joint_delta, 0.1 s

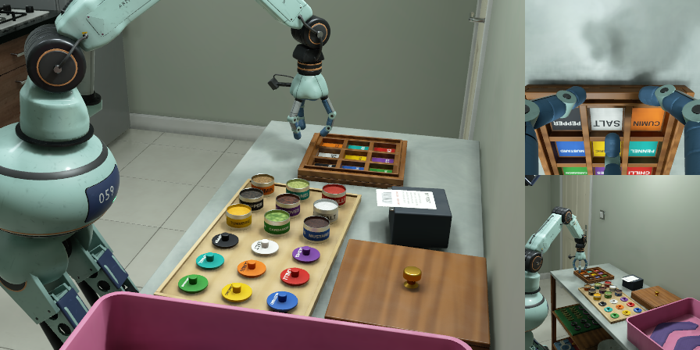R joints -36 42 84 -7 47 -23, 451 340 879, 1 0 -100, 46 89 1, 62, tips 0 -39 147, 34 19 147, -34 19 147. Torso joints 271. Base. Camera 764 -1198 1484, -25 87 -42, 96 27 0

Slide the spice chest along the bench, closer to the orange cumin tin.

R503502500500497497501t500500500i500500500m500500500
